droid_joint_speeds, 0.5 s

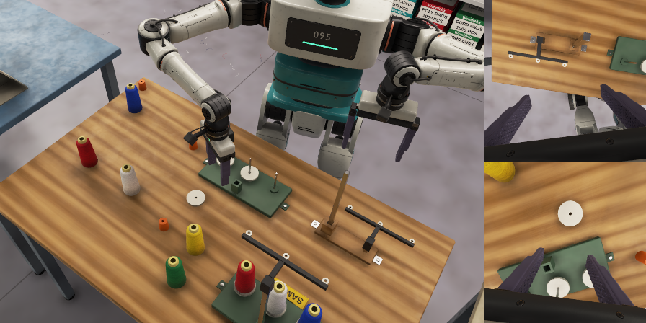R joints 88 45 -97 104 -93 82 -76, 448 -202 98, -1 0 -100, -70 -71 0, 78. L joints 111 49 -89 113 109 -100 66, 392 202 286, 0 0 -100, 0 -100 0, 128. Torso joints 346. Base. Camera 1241 91 1144, -62 -17 -76, -30 95 3

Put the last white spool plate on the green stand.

[-0.17, 0.00, -0.03, -0.50, -0.05, -0.18, -0.49, 0.39, 0.00, 0.00, 0.00, 0.00, 0.00, 0.00, 0.00, 0.00, 0.000, 0.000, 0.000, 0.000]
